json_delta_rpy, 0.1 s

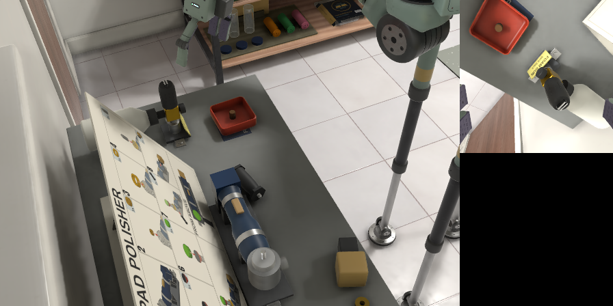R 669 11 218, 23 0 -97, 60 78 15, 120. Camera 668 914 884, -3 -68 -74, -99 12 -7

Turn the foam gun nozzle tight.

{"arm": {"position": {"x": -9.2, "y": 0.2, "z": 0.7}, "rotation": {"roll": 0.3, "pitch": -1.5, "yaw": 0.0}}}
